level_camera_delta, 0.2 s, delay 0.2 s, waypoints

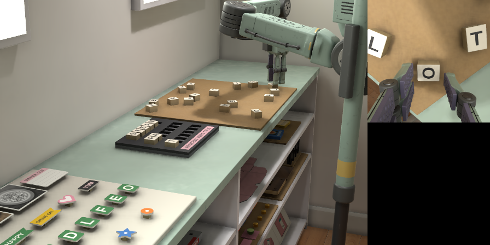R 320 497 2097, 0 100 0, -44 0 90, 39. Base. Camera 547, 0 30 95, 100 0 0

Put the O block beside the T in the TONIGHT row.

R500513499500500500461 B500500500
